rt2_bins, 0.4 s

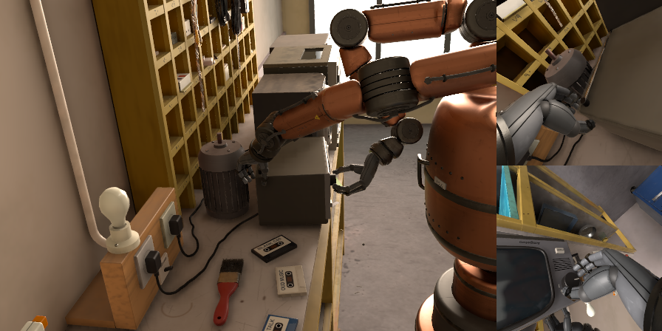R 403 -99 937, 95 -25 -19, 7 76 -65, 32, tips 12 16 105, 18 61 106, 3 59 106, -10 61 102. L 612 -93 964, -9 -18 -98, -73 68 -6, 30, tips 12 -18 104, 18 -60 105, 3 -61 106, -10 -61 102. Camera 577 1097 1558, 4 -91 -42, -100 -1 -9

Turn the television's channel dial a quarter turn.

0 132 126 128 128 128 129 226 130 139 124 128 120 126 129 122 126 128 125 128 128 128 128 128 128 128 160 128 128 128 128 128 128 128 128 128 128 128 128
